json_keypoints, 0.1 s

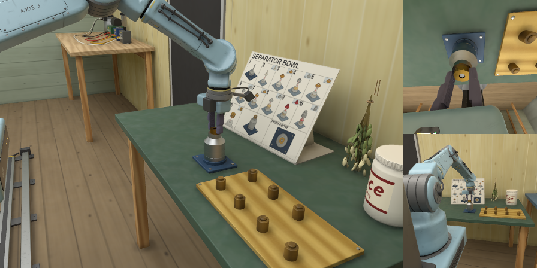R 713 -10 102, 0 0 -100, 16 -99 0, 28. Base. Camera 287 -787 449, 40 83 -38, 90 -43 0
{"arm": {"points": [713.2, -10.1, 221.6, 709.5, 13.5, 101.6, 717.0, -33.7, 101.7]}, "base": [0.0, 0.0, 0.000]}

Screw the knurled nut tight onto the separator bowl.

{"arm": {"points": [710.1, -9.7, 221.6, 711.2, 9.6, 101.6, 709.2, -29.1, 101.6]}, "base": [0.0, 0.2, 0.000]}
